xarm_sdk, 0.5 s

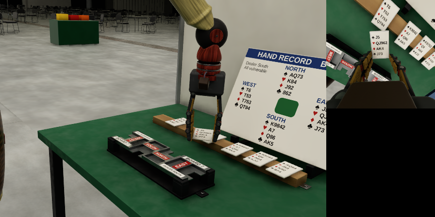R 655 -312 951, 2 3 -100, 61 -79 -1, 56. Base. Camera -21 -907 1290, 63 72 -29, 76 -65 4
arm.set_servo_cartesian([655.5, -311.9, 951.0, -179.5, -2.0, 37.8])
arm.set_gripper_position(362)
base.move(0.0, 0.0, 0.0)

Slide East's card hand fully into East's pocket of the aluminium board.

arm.set_servo_cartesian([576.4, -437.6, 949.1, -179.6, -0.9, 67.7])
arm.set_gripper_position(321)
